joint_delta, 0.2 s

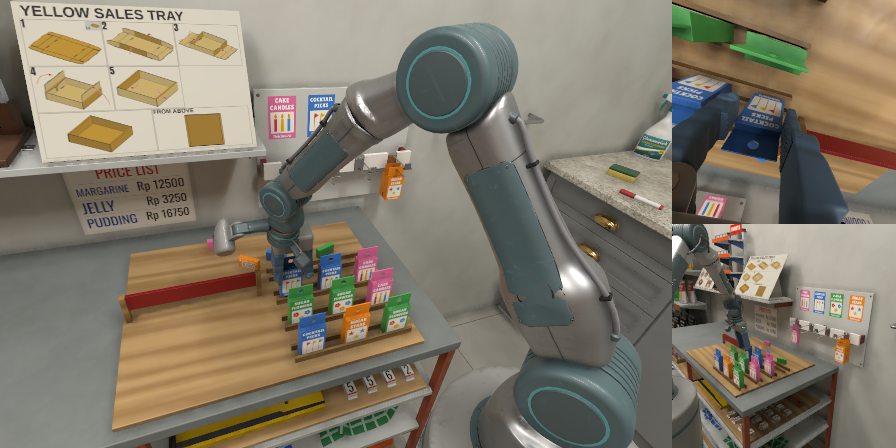R joints -21 32 108 -10 31 39, 560 186 904, 17 -2 -98, 17 99 1, 54. Torso joints 168. Base. Camera -40 434 1507, 69 -44 -57, -49 -87 7

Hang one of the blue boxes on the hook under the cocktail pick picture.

R525478476518545458499
